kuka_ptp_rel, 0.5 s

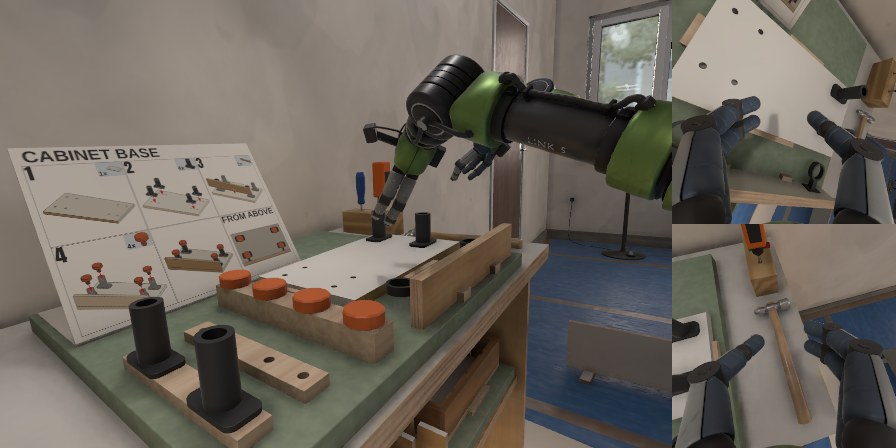R joints 29 -4 120 47 -86 66, 540 -357 1007, 68 -20 -71, -22 -97 6, 43, tips 0 -31 145, 12 30 146, -12 30 146. L joints -12 -13 123 43 -52 109, 512 60 987, 58 -18 -79, 31 -85 42, 52, tips 0 35 145, 12 -34 147, -12 -34 147. Torso joints 688. Base. Camera 168 610 1077, 63 -75 -18, -77 -64 -6

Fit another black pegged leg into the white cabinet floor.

R: PTP_REL {A1 -0.07, A2 0.07, A3 -0.10, A4 -0.05, A5 0.04, A6 0.04}
R: GRIP(44.0)
L: PTP_REL {A1 19.20, A2 -5.79, A3 4.45, A4 0.07, A5 0.70, A6 4.06}
L: GRIP(51.8)
